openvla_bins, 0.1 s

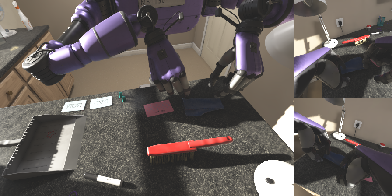R 169 -48 688, 43 57 70, 12 73 -67, 25, tips 26 46 218, 36 118 219, 4 76 130, -17 71 116, -37 68 104. L 315 -44 657, -32 63 70, -13 -77 63, 24, tips 26 -46 218, 37 -118 220, 2 -76 129, -19 -71 116, -37 -69 105. Camera 1423, -7 -71 -70

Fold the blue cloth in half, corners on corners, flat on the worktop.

128 132 127 128 128 128 37 128 128 128 128 128 128 128 128 128 128 128 128 128 128 128 128 128 128 128 128 128 37 128 128 128 128 128 128 128 128 128 128 128 128 128 128 128
